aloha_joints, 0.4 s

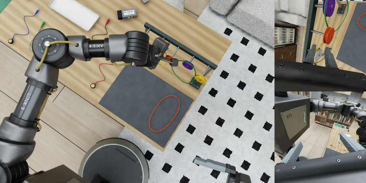R joints 66 57 -20 128 -56 53 -108, 342 -182 583, -27 92 -29, 86 36 36, 110. L joints 96 17 -94 81 -68 -20 -122, 702 96 331, 55 -12 -83, -83 2 -55, 26. Torso joints 867. Camera 367 4 1166, 16 11 -98, 54 -84 0
[1.677, 0.288, -1.634, 1.409, -1.180, -0.357, -2.131, 0.24, 1.152, 0.994, -0.352, 2.230, -0.973, 0.917, -1.882, 1.00, 0.867]

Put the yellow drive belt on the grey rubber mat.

[1.674, 0.290, -1.635, 1.410, -1.176, -0.359, -2.130, 0.24, 1.152, 0.994, -0.352, 2.230, -0.973, 0.917, -1.882, 1.00, 0.867]
